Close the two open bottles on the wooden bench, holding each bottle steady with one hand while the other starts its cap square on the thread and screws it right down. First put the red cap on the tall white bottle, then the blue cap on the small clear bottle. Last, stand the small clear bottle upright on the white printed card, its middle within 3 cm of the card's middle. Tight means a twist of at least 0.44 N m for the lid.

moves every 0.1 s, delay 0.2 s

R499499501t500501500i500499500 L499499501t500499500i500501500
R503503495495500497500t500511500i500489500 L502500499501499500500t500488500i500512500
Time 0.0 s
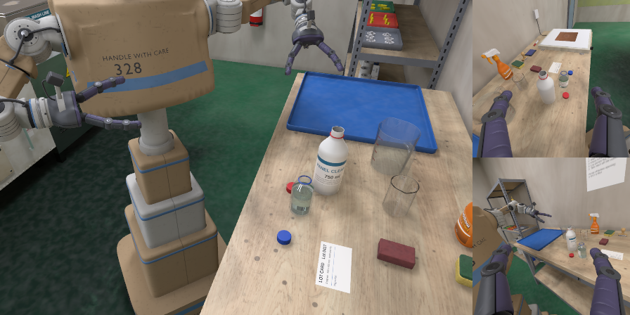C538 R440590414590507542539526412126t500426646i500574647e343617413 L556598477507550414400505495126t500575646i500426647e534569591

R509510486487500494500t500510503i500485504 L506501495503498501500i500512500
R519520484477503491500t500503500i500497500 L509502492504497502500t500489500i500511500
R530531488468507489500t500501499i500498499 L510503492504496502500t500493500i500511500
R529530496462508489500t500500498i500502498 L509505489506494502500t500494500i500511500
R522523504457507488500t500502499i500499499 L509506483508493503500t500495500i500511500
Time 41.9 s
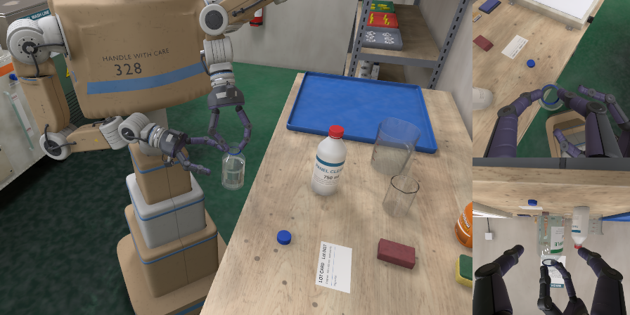C538 R485640427592521467534500594090t500446646i500553647e369649463 L498626422515581444403500474022t500517645i500479646e529541478

R514499497
R521498495t500505500i500495500
R523498494i500495500
R520498494i500495500
R513498496t500496500i500495500
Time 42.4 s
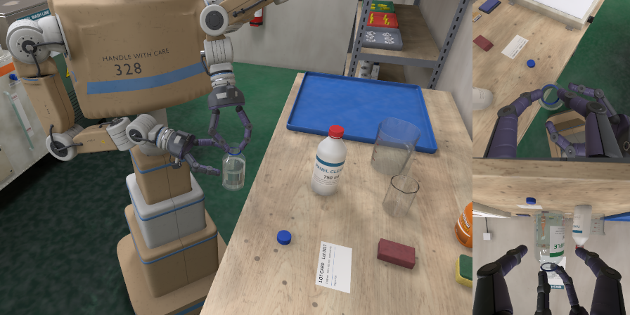C538 R492640425592520467534500594079t500452646i500548647e374648461 L498626422515581444403500474022t500517645i500479646e529541477

R506498499i500495500
Ri500495500
R499499501i500495500
Ri500495500
Ri500495500
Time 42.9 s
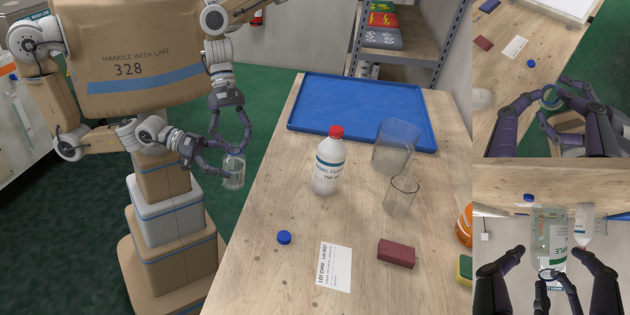C538 R497639423592521467534500594076t500449646i500541647e380647459 L498626422515581444403500474022t500517645i500479646e529541478

Ri500495500
Ri500495500
Ri500495500
Ri500495500
Ri500495500
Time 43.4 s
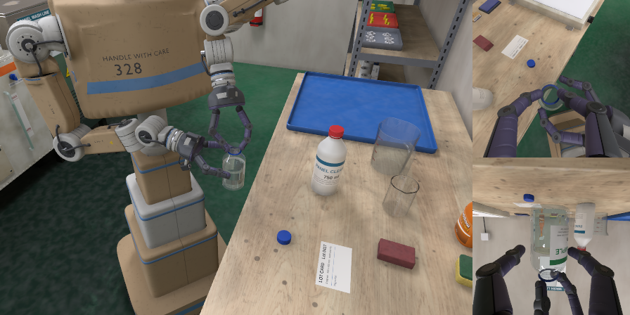C538 R497639423592521467534500594069t500449646i500534647e380647459 L498626422515581444403500474022t500517645i500479646e529541478

Ri500495500
Rt500503500i500499500
Rt500510500i500491498 Lt500468483i500547469
Rt500519499i500480494
Rt500525497i500468488
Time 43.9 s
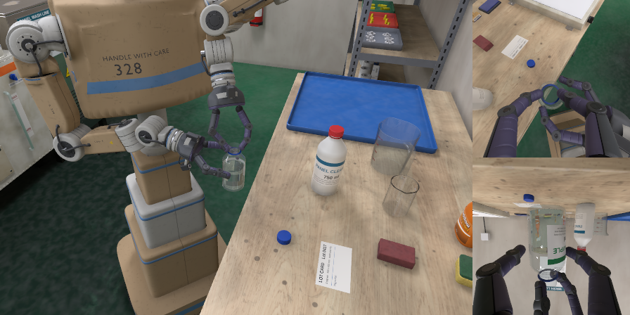C538 R497640423592521467534500594063t500450646i500530647e380647459 L498626422515581444403500474022t500517645i500479646e529541478

Rt500523496i500468486
Rt500526495i500464485
hold
hold
L499498501t500482493i500527488
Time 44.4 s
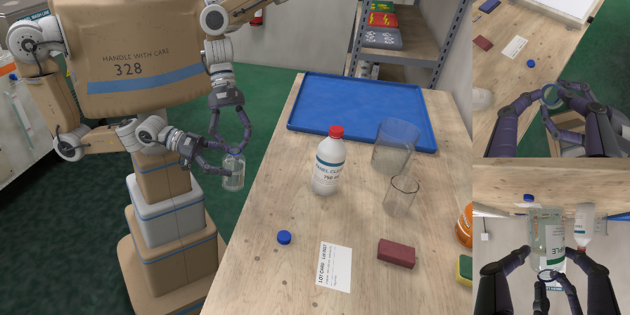C538 R497640423592521467534500594052t500458646i500526646e380647459 L498626422515581444403500474022t500518645i500479646e530541478

L499497501t500499500i500501500
Lt500502500i500498500
L499495502t500504500i500496500
L498487505t500511500i500490500
L501481508t500524499i500479499
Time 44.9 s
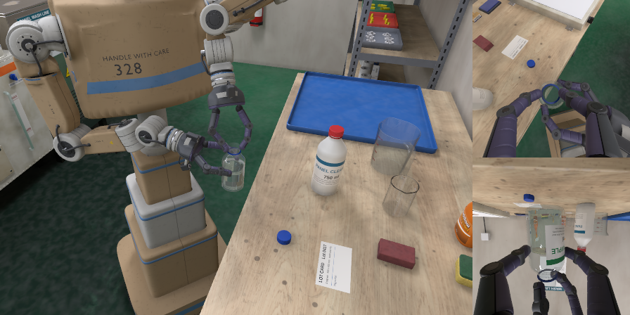C538 R497640423592521467534500594051t500458646i500525646e380647459 L498625422515581444403500474027t500521646i500477647e530541478

L518487508499500499500t500519500i500484500
L537500506t500510500i500490500
L548514501498501500500e541522526
L550526496498501500500
L542535488498500499500
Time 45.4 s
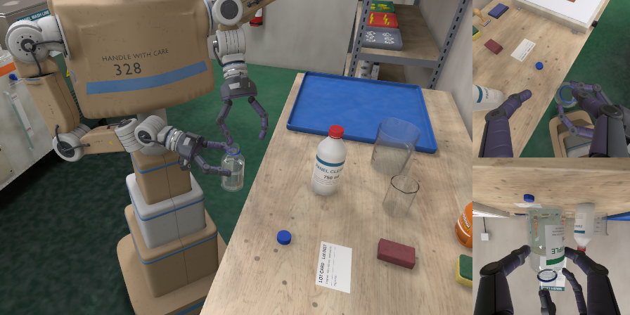C538 R497640423592521467534500594051t500458646i500525646e380647459 L509622424515581443403500475066t500542646i500459647e537539485

L534542480498500498500
L522545473498500498500
L512547468498500499500
Rt500527494 L503546465498501499500
L498541466e485532473
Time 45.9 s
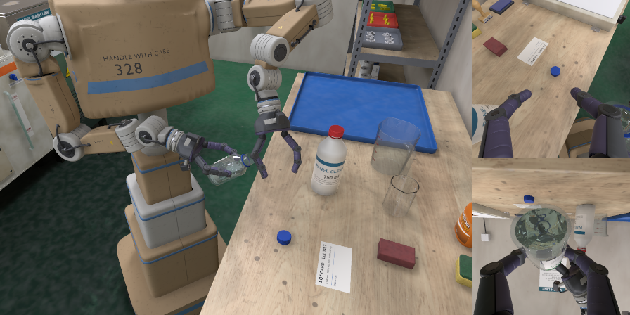C538 R497640423592521467534500594050t500458646i500525646e380647459 L528643413515579440403500475065t500540646i500459647e552559490

L495533472498500498500e482525476
L495521481
L495509491498500500500
L496501497
hold
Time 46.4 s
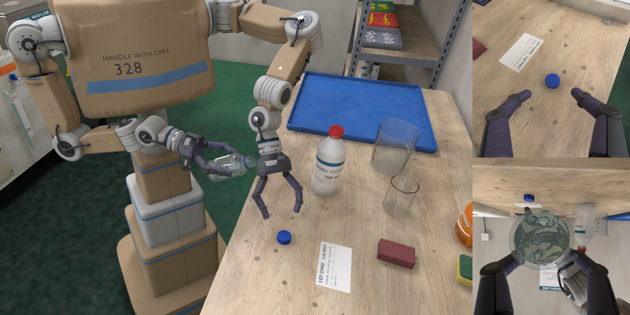C538 R497640423592521467534500594050t500458646i500525646e380647459 L528661399516577439403501475065t500541646i500459647e545574480

hold
hold
hold
hold
hold
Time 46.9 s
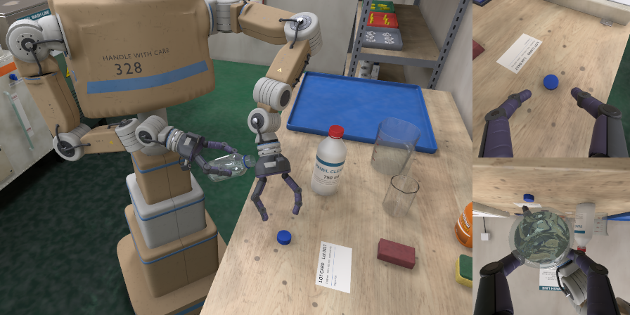C538 R497640423592521467534500594050t500458646i500525646e380647459 L528661399516577438403500475065t500541646i500459647e545575479

hold
hold
hold
hold
hold
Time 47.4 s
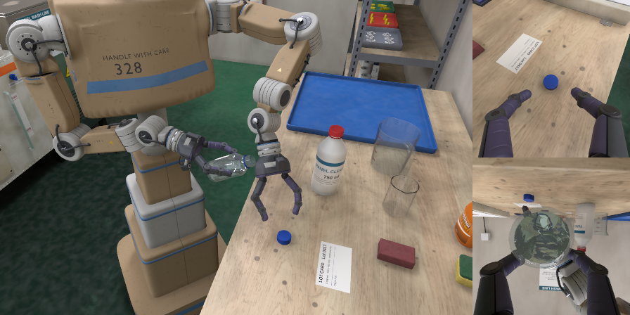C538 R497640423592521467534500594050t500458646i500525646e380647459 L528661399516577438403500475065t500541646i500459647e545575479

hold
L500505496t500498500i500502500
L502512491t500495500i500505500
L503516486
L503519485t500495500i500505500
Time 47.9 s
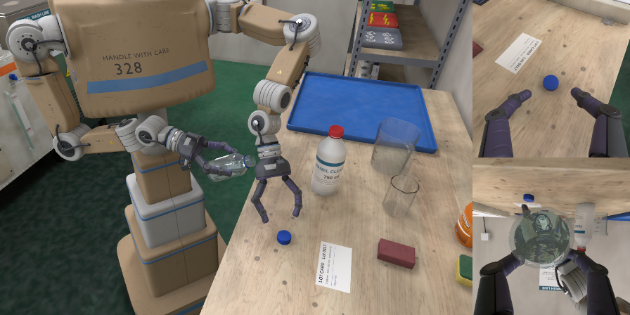C538 R497640423592521467534500594050t500458646i500525646e380647459 L528663397516577438403500475064t500540646i500460647e544576479

L502516487t500495500i500505500
L501511490t500495500i500505500
L500505495t500495500i500505500
Lt500494500i500505500
Lt500494500i500505500
